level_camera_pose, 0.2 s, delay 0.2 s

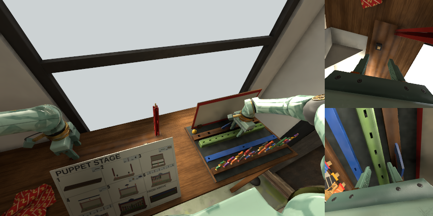R 441 624 449, -1 100 0, -29 0 96, 47. L -366 498 262, -1 100 1, -32 -1 95, 54. Base. Camera 688, 0 69 72, 100 0 0
R610656362499600500471500596047 L409625315499600501468499595054 B500500500

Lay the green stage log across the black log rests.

R610661362499600500470500596047
